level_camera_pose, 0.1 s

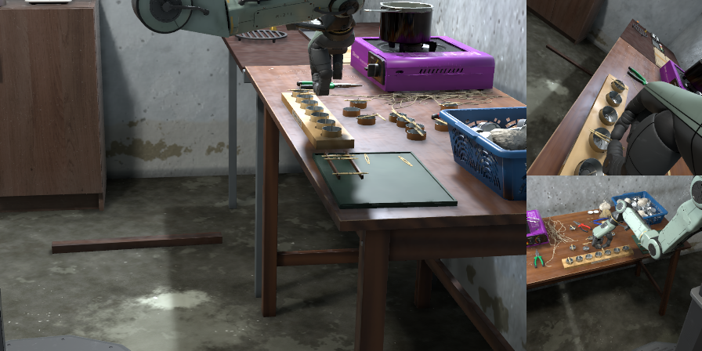R 125 417 1805, 0 100 3, -6 -3 100, 0, tips 22 46 129, 25 65 131, 8 53 86, -13 49 76. Camera 480, 0 31 95, 100 -1 0
R531604701500600503494497600000t500500500i500500500m500500500r500500500

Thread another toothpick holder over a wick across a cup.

R530604714500600504494496600000t500501499i500498499
